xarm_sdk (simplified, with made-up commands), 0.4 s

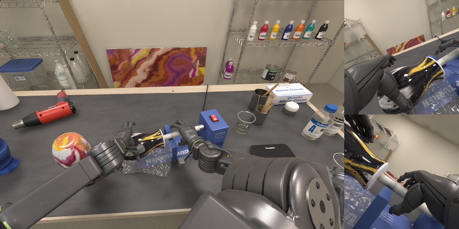R 393 -419 86, 59 -19 -78, 69 -38 62, 62, tips 13 2 105, 29 75 106, 3 77 105, -10 78 102, -23 76 91. L 462 -271 121, 0 -44 -90, -81 53 -26, 81, tips 10 28 93, 17 -111 88, 2 -109 92, -11 -108 90, -25 -102 73. Camera 108 -65 607, 49 -56 -67, -75 -66 0
right.set_servo_cartesian([392.8, -419.4, 85.9, 141.8, -5.7, 65.4])
right.set_gripper_position(654)
right.move_thumb(12.9, 1.8, 104.7)
right.move_index(29.3, 75.4, 105.5)
right.move_middle(3.2, 77.4, 105.5)
right.move_ring(-10.1, 77.9, 102.3)
right.move_little(-22.7, 76.2, 90.9)
left.set_servo_cartesian([461.7, -270.8, 121.1, -164.1, -20.7, -128.9])
left.set_gripper_position(850)
left.move_thumb(10.3, 27.9, 92.7)
left.move_index(16.5, -110.5, 87.7)
left.move_middle(2.1, -109.4, 92.0)
left.move_ring(-11.0, -108.4, 89.6)
left.move_little(-25.2, -102.3, 73.4)

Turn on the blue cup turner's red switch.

right.set_servo_cartesian([381.9, -465.7, 131.4, 143.6, -5.3, 63.1])
right.set_gripper_position(705)
right.move_thumb(12.9, 0.4, 104.2)
right.move_index(17.6, 77.9, 105.0)
right.move_middle(3.2, 78.3, 104.9)
right.move_ring(-10.1, 75.4, 102.2)
right.move_little(-23.5, 80.4, 89.6)
left.set_servo_cartesian([457.7, -245.0, 187.8, -164.2, -20.7, -129.1])
left.set_gripper_position(846)
left.move_thumb(12.7, 31.4, 88.1)
left.move_index(17.4, -110.7, 88.7)
left.move_middle(3.4, -110.8, 90.6)
left.move_ring(-10.8, -110.9, 87.4)
left.move_little(-25.6, -104.7, 70.6)
